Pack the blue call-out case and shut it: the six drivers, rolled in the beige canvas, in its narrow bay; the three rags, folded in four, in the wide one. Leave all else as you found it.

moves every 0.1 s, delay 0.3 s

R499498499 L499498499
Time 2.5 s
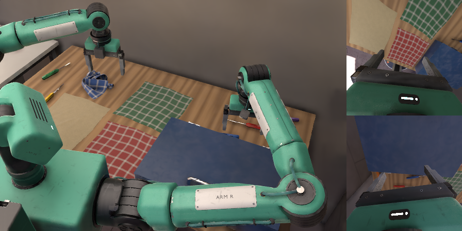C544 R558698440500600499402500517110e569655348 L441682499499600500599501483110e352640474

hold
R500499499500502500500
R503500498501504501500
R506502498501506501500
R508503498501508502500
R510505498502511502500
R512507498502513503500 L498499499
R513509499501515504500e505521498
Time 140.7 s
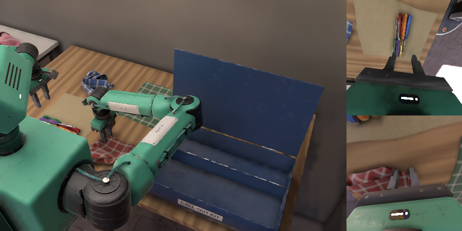C544 R432759487500600500544500590029e511681443 L373719498500600500457500410042e281661484

R501500499501500500497
hold
hold
R501500499500500500493
R501500499500500500493
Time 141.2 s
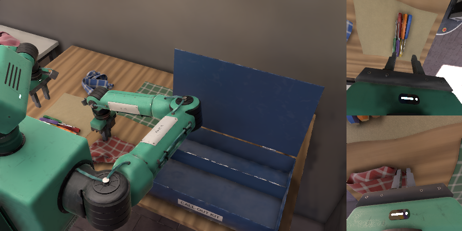C544 R432759487500600500544500590014e511681443 L373719498500600500457500410042e281661484

hold
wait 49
R501497499
R502493499
R503487499500500500495
R504482499
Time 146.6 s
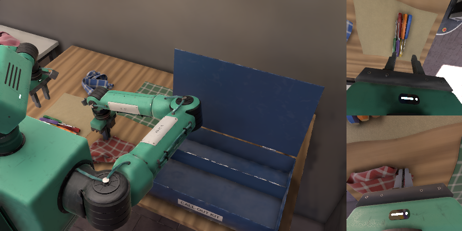C544 R432759487500600500544500590005e511681443 L373719498500600500457500410042e281661484

R504481499
R506482499
R508482498
R509483497
R510484496
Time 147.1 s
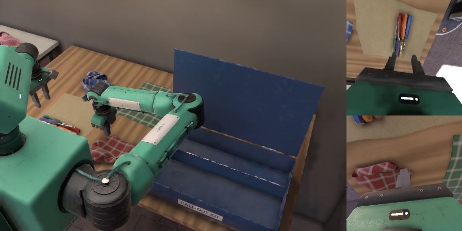C544 R434753487500600500544500590000e513678442 L373719498500600500457500410042e281661484

R511484496
R509487496
R505491497
R503495498
R501497499
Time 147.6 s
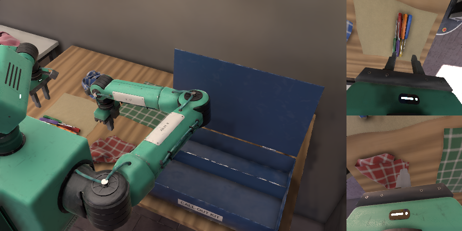C544 R439744486500600500544500590000e518673440 L373719498500600500457500410042e281661484

hold
hold
R496504499500500500510
R491509500500500500525
R487514501
